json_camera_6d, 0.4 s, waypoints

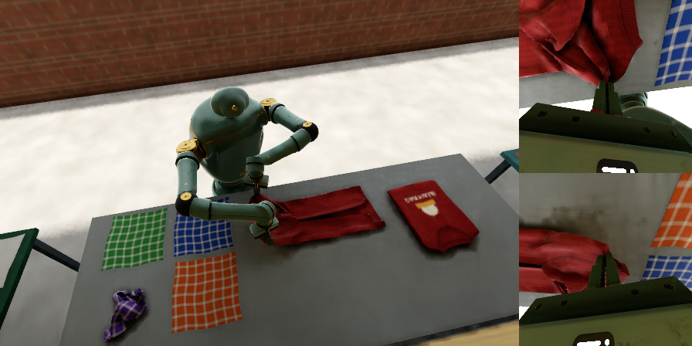R 21 276 1100, 2 62 78, -87 39 -29, 5. L -11 95 1242, 3 62 78, -98 -14 15, 2. Base. Camera 1955, -4 -62 -78
{"right": {"position": [0.021, 0.276, 1.100], "rotation": [0.486, 0.681, -0.549, -0.874, 0.391, -0.288], "gripper": 0.005}, "left": {"position": [-0.011, 0.095, 1.242], "rotation": [-0.198, 0.770, -0.607, -0.980, -0.136, 0.148], "gripper": 0.002}, "base": [0.000, 0.000, 0.000]}

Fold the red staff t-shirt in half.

{"right": {"position": [0.051, 0.261, 1.084], "rotation": [0.248, 0.778, -0.577, -0.969, 0.182, -0.170], "gripper": 0.006}, "left": {"position": [0.015, 0.074, 1.232], "rotation": [0.056, 0.751, -0.657, -0.998, 0.040, -0.039], "gripper": 0.000}, "base": [0.000, 0.000, 0.000]}
